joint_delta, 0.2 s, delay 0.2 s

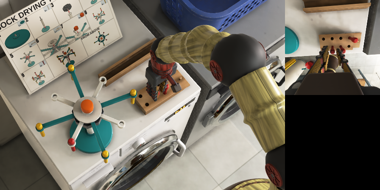R joints 24 28 43 78 0 30 -9, 558 -237 104, -1 0 -100, -26 -97 0, 28. Torso joints 411. Base. Camera 253 343 1496, 22 -35 -91, -78 -62 5

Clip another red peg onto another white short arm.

R500499500501500500500485 B500500500
